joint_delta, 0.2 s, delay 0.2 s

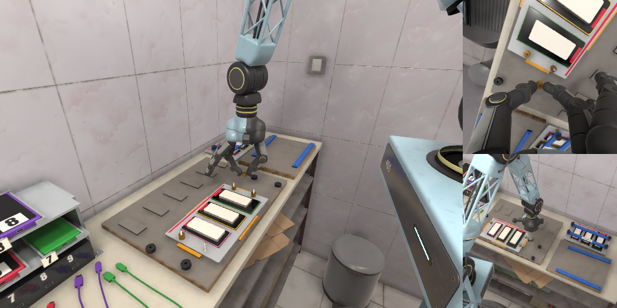R joints 24 32 0 130 0 19 -40, 505 -199 83, 0 0 -100, 96 26 0, 10, tips 0 -17 176, 30 109 169, 0 16 179, -30 109 169. Torso joints 480. Camera 309 418 447, 33 -84 -43, -93 -37 1

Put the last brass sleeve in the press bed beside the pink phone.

R502474599536358500288490t500504498i500500500m500493498r500500500
